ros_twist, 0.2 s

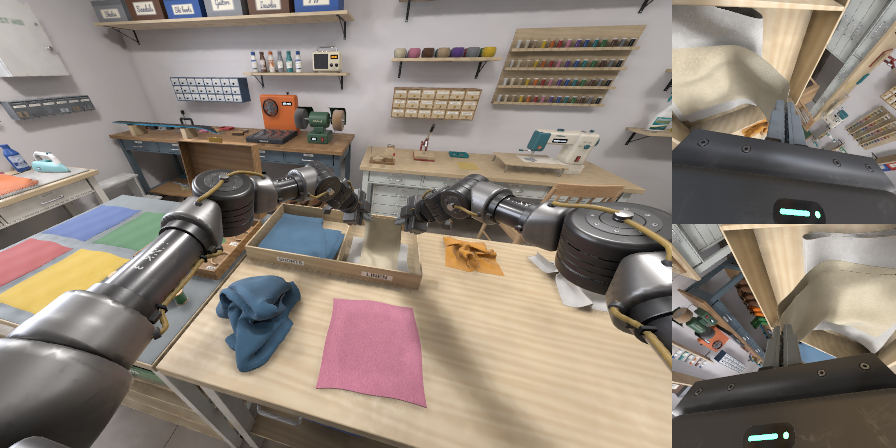R 811 -45 1017, 58 42 -70, -77 0 -64, 2. L 812 64 1017, 58 -43 -70, 77 0 64, 2. Base. Camera 136 20 1450, 80 19 -57, 23 -97 0

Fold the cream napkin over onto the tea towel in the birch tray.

right_twist: {linear: {x: -0.040, y: -0.005, z: -0.070}, angular: {x: -0.02, y: 0.09, z: 0.00}}
right_gripper: {position: 0.000}
left_twist: {linear: {x: -0.039, y: -0.003, z: -0.071}, angular: {x: -0.01, y: 0.05, z: -0.01}}
left_gripper: {position: 0.000}
cmd_vel: {linear: {x: 0.000, y: 0.000}, angular: {z: 0.00}}
